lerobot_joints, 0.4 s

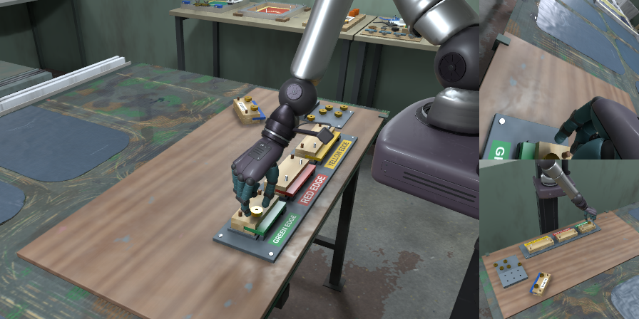R joints 19 58 42 128 -8 -8 -68, 338 220 74, 0 0 -100, 18 98 0, 19, tips 16 23 124, 15 71 125, 7 44 74, -10 41 66, -21 39 60. Torso joints 779. Base. Camera -96 808 602, 55 -67 -50, -77 -64 1
{"j1.pos": 18.7, "j2.pos": 57.8, "j3.pos": 42.2, "j4.pos": 128.0, "j5.pos": -8.0, "j6.pos": -8.3, "j7.pos": -67.8, "grip.pos": 20, "thumb_x.pos": 15.6, "thumb_y.pos": 23.1, "thumb_z.pos": 124.0, "index_x.pos": 15.3, "index_y.pos": 70.8, "index_z.pos": 125.4, "middle_x.pos": 6.7, "middle_y.pos": 43.6, "middle_z.pos": 73.7, "ring_x.pos": -9.7, "ring_y.pos": 40.5, "ring_z.pos": 66.0, "little_x.pos": -21.1, "little_y.pos": 38.8, "little_z.pos": 59.9, "t1.pos": 778.8, "forward.pos": 0.0, "left.pos": 0.0, "turn_left.pos": 0.0}

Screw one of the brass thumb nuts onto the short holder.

{"j1.pos": 19.1, "j2.pos": 70.1, "j3.pos": 53.1, "j4.pos": 106.3, "j5.pos": -27.5, "j6.pos": 45.1, "j7.pos": -100.4, "grip.pos": 20, "thumb_x.pos": 15.7, "thumb_y.pos": 22.5, "thumb_z.pos": 124.0, "index_x.pos": 15.3, "index_y.pos": 70.5, "index_z.pos": 125.4, "middle_x.pos": 6.6, "middle_y.pos": 43.7, "middle_z.pos": 73.9, "ring_x.pos": -9.7, "ring_y.pos": 40.6, "ring_z.pos": 66.2, "little_x.pos": -20.8, "little_y.pos": 38.7, "little_z.pos": 59.8, "t1.pos": 778.2, "forward.pos": 0.0, "left.pos": -0.1, "turn_left.pos": 0.0}
